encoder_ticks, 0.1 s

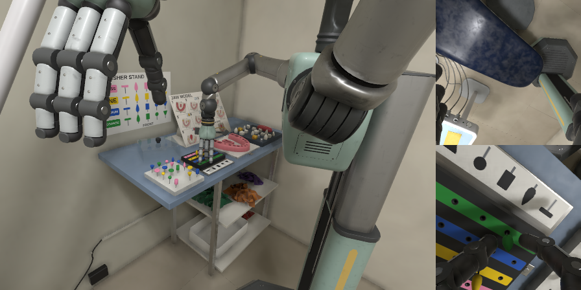R joints 102 55 -120 119 -65 2 47, 428 -259 56, -5 10 -99, -24 96 11, 21, tips 0 -20 145, 23 100 131, 0 18 146, -23 100 131. L joints 16 147 -3 112 -83 57 -165, 319 460 457, 0 0 -100, 0 -100 0, 126, tips 0 76 145, 23 -74 147, 0 -74 147, -23 -74 147. Torso joints 773. Base. Camera 164 676 520, 21 -90 -39, -97 -25 7
3206,2679,685,3397,1305,2066,2578,21,0,-20,145,23,100,131,0,18,146,-23,100,131,2234,3716,2019,3323,1099,2697,176,126,0,76,145,23,-74,147,0,-74,147,-23,-74,147,773,0,0,2048

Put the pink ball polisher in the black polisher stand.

3229,2680,701,3405,1280,2090,2589,21,0,-21,145,23,102,130,0,19,147,-23,102,130,2234,3716,2018,3323,1099,2697,175,126,0,76,145,23,-74,147,0,-74,147,-23,-74,147,773,0,0,2048
